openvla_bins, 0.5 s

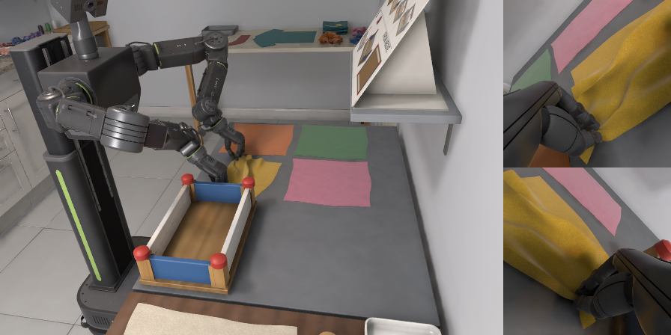R -103 59 1258, 7 85 52, 96 8 -26, 0, tips 13 32 105, 17 44 106, 4 41 104, -11 38 102, -23 40 92. L -54 -36 1406, 8 85 52, -98 -4 21, 0, tips 14 -30 104, 19 -42 105, 3 -37 105, -11 -38 103, -24 -40 92. Base. Camera 713, -7 -85 -52

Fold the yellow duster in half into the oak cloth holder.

131 110 116 128 124 126 0 128 128 128 128 128 128 128 128 128 128 128 128 128 128 128 126 110 117 128 131 130 0 128 128 128 128 128 128 128 128 128 128 128 128 128 128 128 128 128 128
